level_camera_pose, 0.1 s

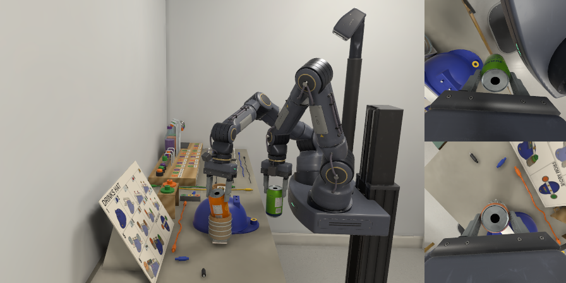R 27 463 1205, -8 99 -12, -84 0 54, 63. L 255 496 1345, 0 100 1, 84 0 -54, 64. Base. Camera 648, 0 22 98, 100 -2 0
R507616551492599488416500554063 L564624586500600501584500446064 B500500500

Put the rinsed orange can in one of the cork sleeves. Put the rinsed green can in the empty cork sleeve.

R508615553485596477416500554061 L564624587500600500584500446063
